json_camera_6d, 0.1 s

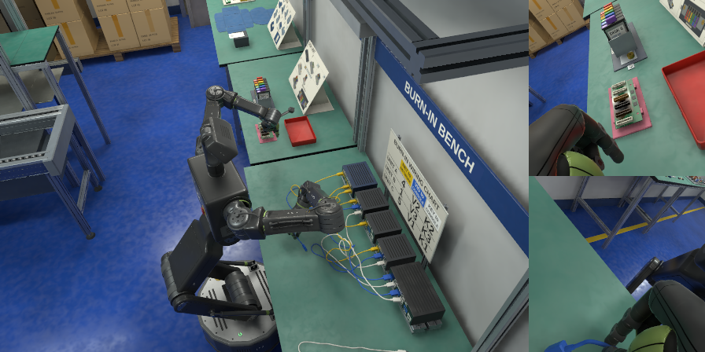R 134 256 1738, 12 75 65, -83 44 -35, 0, tips 16 40 125, 18 52 126, 6 45 62, -10 43 56, -22 41 51. L 59 -223 2104, 23 64 73, 38 63 -67, 9, tips 15 -30 124, 15 -64 125, 6 -43 74, -10 -41 66, -21 -39 60. Base. Camera 1498, -8 -71 -70
{"right": {"position": [0.134, 0.256, 1.738], "rotation": [0.545, 0.502, -0.672, -0.830, 0.436, -0.348], "gripper": 0.000, "thumb": [0.016, 0.040, 0.125], "index": [0.018, 0.052, 0.126], "middle": [0.006, 0.045, 0.062], "ring": [-0.010, 0.043, 0.056], "little": [-0.022, 0.041, 0.051]}, "left": {"position": [0.059, -0.223, 2.104], "rotation": [0.893, -0.439, 0.097, 0.383, 0.631, -0.675], "gripper": 0.009, "thumb": [0.015, -0.030, 0.124], "index": [0.015, -0.064, 0.125], "middle": [0.006, -0.043, 0.074], "ring": [-0.010, -0.041, 0.066], "little": [-0.021, -0.039, 0.060]}, "base": [0.000, 0.000, 0.000]}

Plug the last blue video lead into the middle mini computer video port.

{"right": {"position": [0.132, 0.265, 1.758], "rotation": [0.541, 0.523, -0.659, -0.835, 0.430, -0.345], "gripper": 0.000, "thumb": [0.016, 0.055, 0.120], "index": [0.019, 0.039, 0.121], "middle": [0.007, 0.045, 0.063], "ring": [-0.010, 0.043, 0.056], "little": [-0.021, 0.041, 0.051]}, "left": {"position": [0.059, -0.223, 2.104], "rotation": [0.894, -0.438, 0.097, 0.383, 0.631, -0.675], "gripper": 0.008, "thumb": [0.015, -0.030, 0.125], "index": [0.015, -0.064, 0.125], "middle": [0.006, -0.043, 0.074], "ring": [-0.010, -0.041, 0.066], "little": [-0.021, -0.039, 0.060]}, "base": [0.000, 0.000, 0.000]}
